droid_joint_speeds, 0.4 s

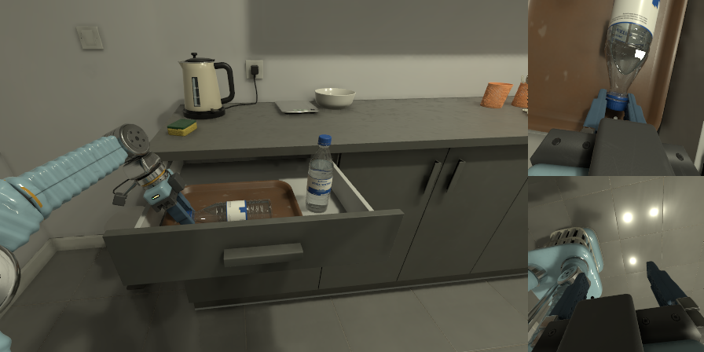R joints 74 -23 27 74 -3 111 -50, 230 -433 201, 0 0 -100, 0 -100 0, 94. L joints 3 28 21 69 -3 84 -71, 560 123 35, -1 -44 -90, -100 -5 3, 31. Torso joints 251. Camera 62 -11 421, 87 -10 -49, -11 -99 0

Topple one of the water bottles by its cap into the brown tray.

[0.00, 0.00, 0.00, 0.00, 0.00, 0.00, 0.00, 0.00, 0.00, 0.00, 0.00, 0.00, -0.01, 0.00, 0.00, 0.53, 0.000]
